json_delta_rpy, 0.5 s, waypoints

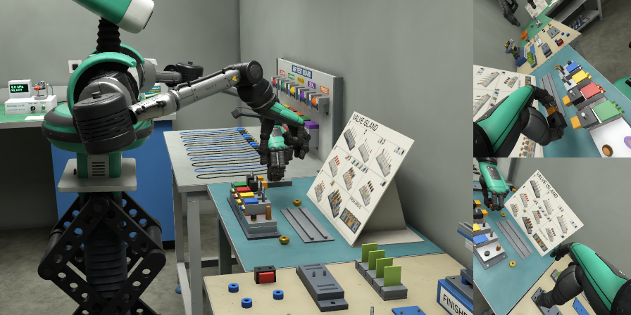R 399 -305 254, 1 -1 -100, 94 35 1, 82, tips 15 -2 124, 24 95 126, 7 95 125, -10 40 66, -21 39 59. L 465 50 111, 1 1 -100, -8 100 1, 42, tips 15 -17 124, 23 -74 126, 6 -74 126, -10 -41 58, -22 -41 53. Base. Camera 78 -1557 582, 16 95 -25, 98 -17 -2

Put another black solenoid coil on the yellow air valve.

{"right": {"position": {"x": -0.4, "y": 0.0, "z": 0.2}, "thumb": {"thumb_x": 0.1, "thumb_y": -0.7, "thumb_z": 0.0}, "index": {"index_x": 0.0, "index_y": 0.2, "index_z": 0.0}, "middle": {"middle_x": 0.0, "middle_y": -0.2, "middle_z": 0.0}, "little": {"little_x": 0.2, "little_y": -0.1, "little_z": 0.0}}, "left": {"position": {"x": -24.4, "y": -36.5, "z": 33.1}, "rotation": {"roll": -0.3, "pitch": -0.1, "yaw": 39.4}, "grip": 0.28, "thumb": {"thumb_x": 1.5, "thumb_y": -30.5, "thumb_z": -7.3}, "index": {"index_x": -1.7, "index_y": 14.4, "index_z": -3.1}, "middle": {"middle_x": -0.6, "middle_y": 16.1, "middle_z": -5.0}, "ring": {"ring_x": 0.0, "ring_y": -0.9, "ring_z": -1.2}, "little": {"little_x": 0.1, "little_y": -0.7, "little_z": -1.4}}, "base": {"forward": 0.1, "left": 0.0, "turn_left": 0.0}}
